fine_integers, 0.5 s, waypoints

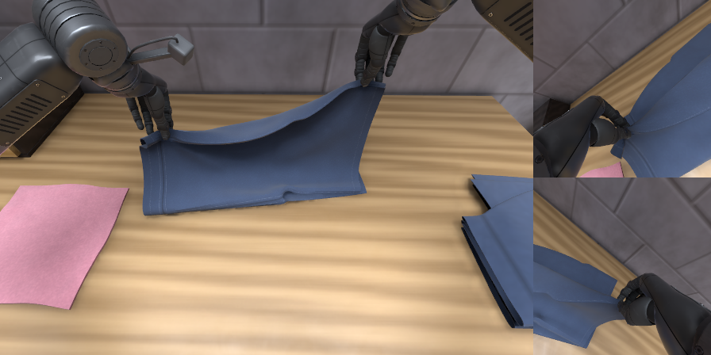R 586 -179 225, -8 0 -100, 100 4 -8, 0, tips 16 55 119, 20 67 125, 3 61 124, -13 61 121, -27 63 110. L 554 198 144, -12 -1 -99, -99 -7 12, 0, tips 17 -42 126, 22 -55 127, 9 -54 127, -13 -47 122, -27 -49 110. Base. Head 0 40. Camera 158 0 464, 65 0 -76, 0 -100 0
58551,-17873,22510,-21430,-22212,850,0,1584,5457,11909,2040,6686,12465,303,6106,12418,-1255,6142,12120,-2730,6344,10960,55379,19761,14351,22378,-20771,-1188,0,1725,-4151,12588,2156,-5523,12702,883,-5366,12653,-1272,-4681,12163,-2724,-4926,10953,0,0,0,-9,6999

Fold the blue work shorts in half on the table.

65525,-17382,16966,-20907,-21965,1590,0,2062,7939,10152,2001,4711,11789,398,5243,12059,-1253,6148,12117,-2725,6350,10958,58500,19972,10645,22488,-19123,-2292,0,2148,-8926,9834,1865,-2573,11272,454,-3852,11816,-1269,-4664,12154,-2718,-4923,10954,-4,-2,0,-9,7005
